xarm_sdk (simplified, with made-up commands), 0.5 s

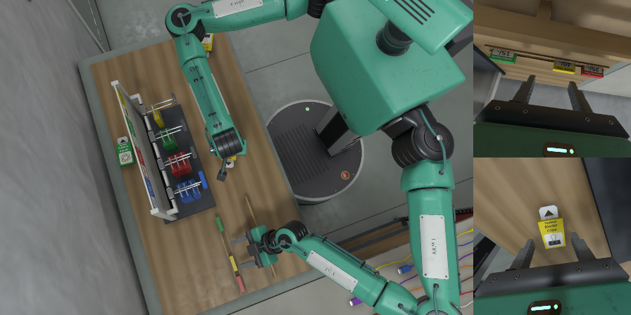R 482 -19 952, -8 -15 -98, 89 -46 0, 68. L 598 295 957, 72 -7 -69, 10 99 0, 62. Base. Camera 595 251 2051, -11 -21 -97, -90 44 1
right.set_servo_cartesian([481.8, -19.2, 952.0, 179.9, 10.0, 62.7])
right.set_gripper_position(527)
left.set_servo_cartesian([597.6, 295.1, 957.1, 180.0, 46.3, 174.1])
left.set_gripper_position(478)
base.move(0.0, 0.0, 0.0)

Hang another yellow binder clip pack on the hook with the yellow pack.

right.set_servo_cartesian([481.6, -19.3, 952.0, 179.9, 9.8, 62.7])
left.set_servo_cartesian([600.4, 388.2, 950.8, 179.9, 35.9, 174.0])
base.move(0.1, 0.2, 0.0)
